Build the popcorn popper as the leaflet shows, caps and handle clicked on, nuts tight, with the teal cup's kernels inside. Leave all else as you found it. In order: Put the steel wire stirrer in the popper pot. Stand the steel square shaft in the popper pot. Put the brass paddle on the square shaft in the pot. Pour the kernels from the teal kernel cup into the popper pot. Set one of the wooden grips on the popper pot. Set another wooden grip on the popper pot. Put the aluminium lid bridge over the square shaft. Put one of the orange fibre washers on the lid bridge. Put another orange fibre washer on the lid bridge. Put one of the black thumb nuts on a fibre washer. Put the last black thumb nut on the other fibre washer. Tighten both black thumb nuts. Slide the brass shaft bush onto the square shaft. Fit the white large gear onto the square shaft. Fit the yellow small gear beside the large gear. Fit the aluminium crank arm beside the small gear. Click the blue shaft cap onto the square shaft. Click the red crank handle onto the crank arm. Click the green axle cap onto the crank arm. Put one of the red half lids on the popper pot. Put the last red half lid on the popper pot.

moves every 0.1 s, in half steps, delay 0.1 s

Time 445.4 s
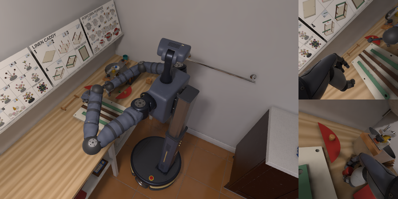C548 R433808531500600500479500598016t515531624i524562625m506563626r490540566l479539560e505741550 L423744452500600501582500442025t515481624i515426625m506456574r490460566l479461560e448713358

Rt501511496i499496498m500496497r500500498l500500498
Rt502519493i499493497m500492496r500500497l501500497
Rt502520493i498491497m499491496r500500497
Rt502518494i498490497r500500497l501501497
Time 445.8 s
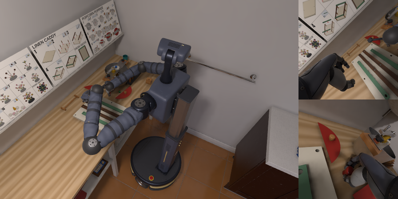C548 R433808531500600500479500598013t515534623i524562625m506562625r490540564l479539558e505741550 L423744452500600501582500442025t515481624i515426625m506456574r490460566l479461560e448713358

Rr500500497
Rm500491496r500500497l500500498
Rr500500497l500500498
hold
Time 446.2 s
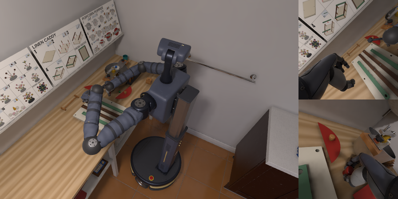C548 R433808531500600500479500598012t515534623i524562625m505562625r490540560l479540554e505741550 L423744452500600501582500442025t515481624i515426625m506456574r490460566l479461560e448713358

R500492500t501517494r500501497l500501498
R500478500
R500458500
R501442503r500501499l500501499
